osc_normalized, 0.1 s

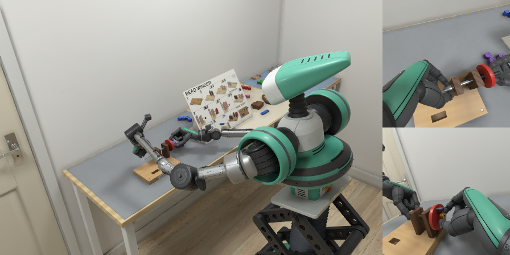R 657 127 878, 22 89 -40, 89 -1 46, 5, tips 15 33 124, 16 61 125, 7 44 68, -10 40 60, -21 40 55. L 657 248 878, -30 -50 -81, -94 0 34, 3, tips 16 -34 124, 16 -58 126, 7 -45 63, -10 -43 55, -22 -42 51. Base. Camera -470 1009 1773, 65 -58 -50, -69 -72 -6

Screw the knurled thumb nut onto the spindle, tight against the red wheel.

[0.004, 0.001, -0.001, -0.006, 0.240, -0.010, 1.00, 0.000, 0.000, 0.000, 0.000, 0.000, 0.000, 0.000, 0.000, 0.000, 0.000, 0.000, 0.000, 0.001, 0.008, -0.003, 0.000, 0.000, 0.000, 0.000, 0.000, 0.000, 1.00, 0.000, 0.000, 0.000, 0.000, 0.000, 0.000, 0.000, 0.000, 0.000, 0.000, 0.000, 0.000, 0.000, 0.000, 0.000, 0.000, 0.000, 0.000]
